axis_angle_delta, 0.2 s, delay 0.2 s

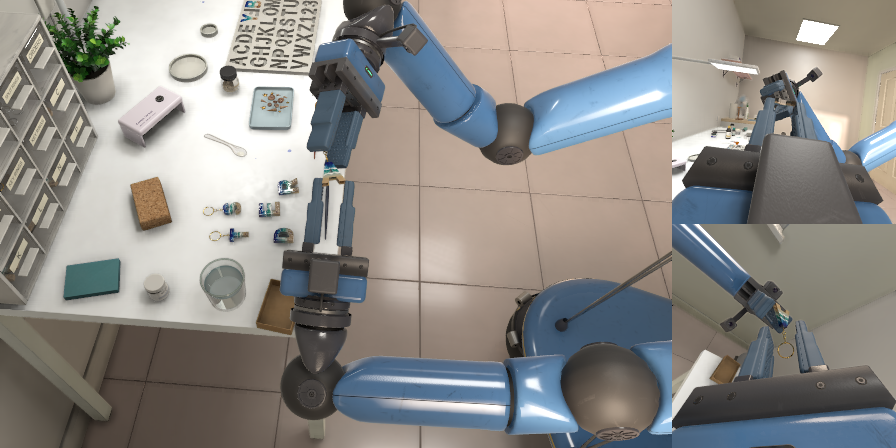R 676 -131 292, 36 90 -24, 51 2 86, 30. L 678 -83 275, -20 -81 55, -98 21 -4, 24. Camera 730 325 798, -8 -57 -82, -99 13 1

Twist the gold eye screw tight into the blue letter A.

right position: 0.5 0.2 -0.2; rotation: 0.44 -0.27 0.86 28.3
left position: 0.0 0.0 0.0; gripper: 0.0
